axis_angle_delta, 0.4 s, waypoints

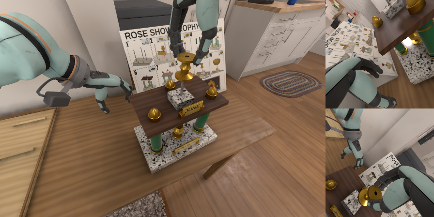R 524 -42 286, 2 0 -100, 80 60 2, 28, tips 12 18 104, 19 59 106, 5 59 105. L 560 128 130, 1 -1 -100, -69 73 -1, 55, tips 13 -5 105, 20 -73 105, 5 -73 105. Base. Head 0 21. Camera 316 0 374, 68 0 -73, 0 -100 0

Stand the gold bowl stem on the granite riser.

right position: -0.1 0.0 -0.5; gripper: 1.3; thumb: 0.2 1.4 -0.3; index: -0.1 -0.8 -0.1; middle: 0.0 -0.6 -0.2
left position: 0.0 0.0 0.0; gripper: 5.5; thumb: 0.0 0.0 0.0; index: 0.0 0.0 0.0; middle: 0.0 0.0 0.0
base: 0.0 0.0 0.0
